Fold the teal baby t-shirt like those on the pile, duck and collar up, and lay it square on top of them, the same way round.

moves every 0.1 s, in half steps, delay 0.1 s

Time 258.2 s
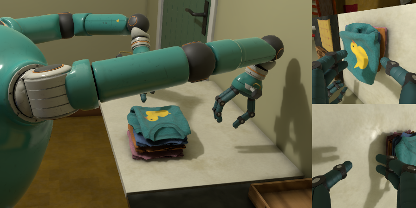C525 R559638524461591490410460486044t500469645i512530646m488530647e526581480 L500630548515575436484566573062t500540645i512461646m488461646e426599620

L494480492522502505500
L494486490522502505500t500503500i500497500m500497500
L495490486522502505500
L495492482522500505500t500503500i500497500m500497500
L497492478524500505500
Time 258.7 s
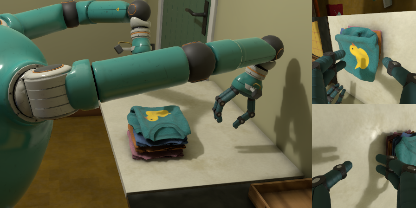C525 R559638524461591490410460486044t500469645i512530646m488530647e526581480 L498625546511587452483549586070t500544645i512457646m488457646e432588616

L499492476524502505500t500503500i500497500m500497500
L499492472522502505500t500502500
L498494468522502505500t500502500i500497500m500497500
L500496466522502505500
L500494462522502505500t500503500i500497500m500497500
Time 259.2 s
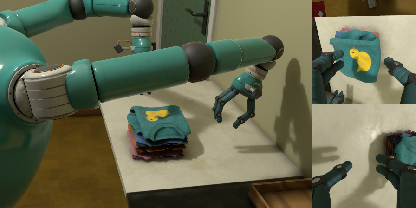C525 R559638524461591490410460486044t500469645i512530646m488530647e526581480 L497623539506596473482528594076t500547645i512454646m488454646e441579607

L500496460522502505500t500502500
L500496460522502505500t500503500i500497500m500497500
L502498458522500505500
L502498458522500505500
L501500474
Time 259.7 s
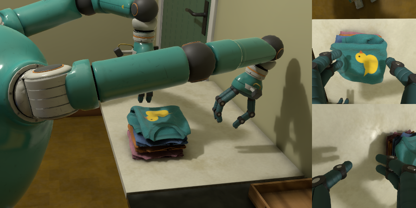C525 R559638524461591490410460486044t500469645i512530646m488530647e526581480 L497622528501600494483506598083t500551645i512451646m488451647e450571591

L500500492504500500500
hold
hold
L506516500
L510532500
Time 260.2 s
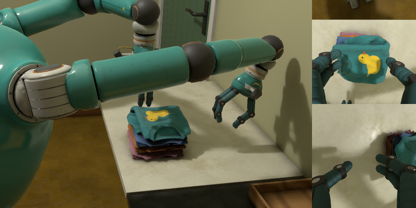C525 R559638524461591490410460486044t500469645i512530646m488530647e526581480 L497622525500600500483500599084t500551645i512450646m488450647e453569586

L512536501
L510532502500502500500
L508530502
L508528502
L508526500
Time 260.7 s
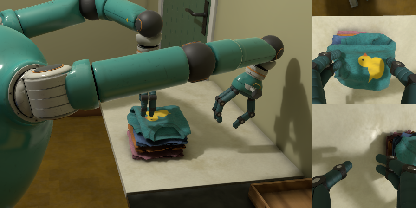C525 R559638524461591490410460486044t500469645i512530646m488530647e526581480 L500631526500600500484500599084t500551645i512450646m488450647e454574585

L506524500
L504520502
L502516502498500500500
L502514500
L500514500
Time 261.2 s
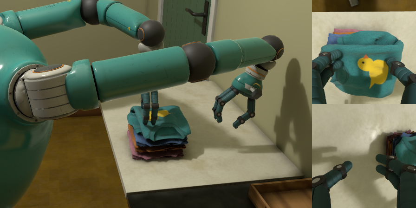C525 R559638524461591490410460486044t500469645i512530646m488530647e526581480 L501637526500600500484500599084t500551645i512450646m488450647e455578585

L500512500
L500510500
L500506500
L500504500
L500504500
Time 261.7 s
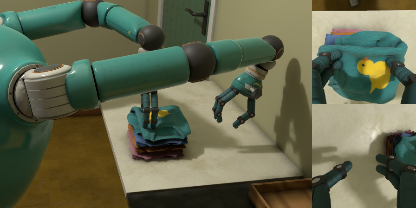C525 R559638524461591490410460486044t500469645i512530646m488530647e526581480 L501640526500600499484501599084t500551645i512450646m488450647e455579586

hold
hold
hold
L498500498
L494500498
L494500498
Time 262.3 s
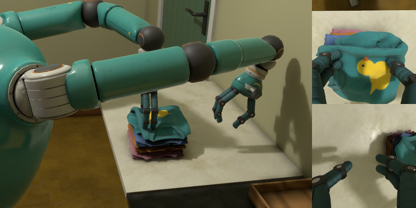C525 R559638524461591490410460486044t500469645i512530646m488530647e526581480 L501641526500600499484501599084t500551645i512450646m488450647e455579586

L494500498
L494500498
L494500498502500500500
L494500498
L494500498
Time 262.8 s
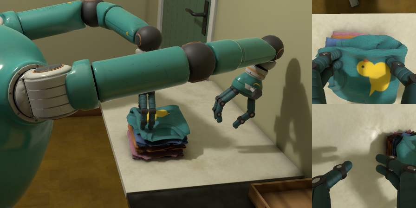C525 R559638524461591490410460486044t500469645i512530646m488530647e526581480 L499641525500600500484500599084t500551645i512450646m488450647e455579586

L494500498
L494500498
L494500498
L494500498
L494500498
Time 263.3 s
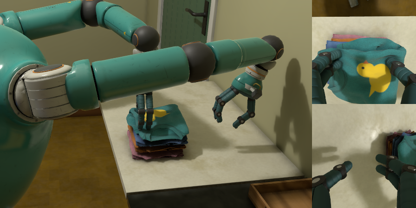C525 R559638524461591490410460486044t500469645i512530646m488530647e526581480 L498641525500600500484500599084t500551645i512450646m488450647e455579587

L494500498
L494500498
L494502498
hold
hold
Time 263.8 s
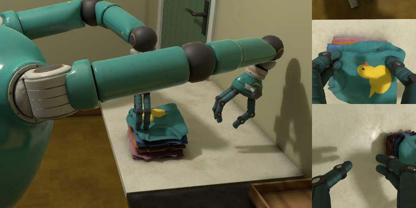C525 R559638524461591490410460486044t500469645i512530646m488530647e526581480 L496641524500600500484500599084t500551645i512450646m488450647e455579587

L500500500
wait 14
L500502500
L500504500
L498506500
L498506500
L500506500
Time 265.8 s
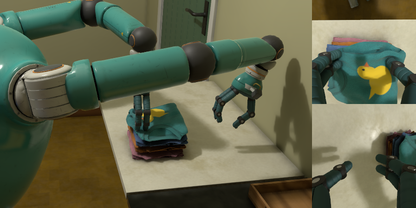C525 R559638524461591490410460486044t500469645i512530646m488530647e526581480 L496641524500600500484500599084t500551645i512450646m488450647e455579587

L500506500
L498506500
L498508500
hold
L500500500500500500500
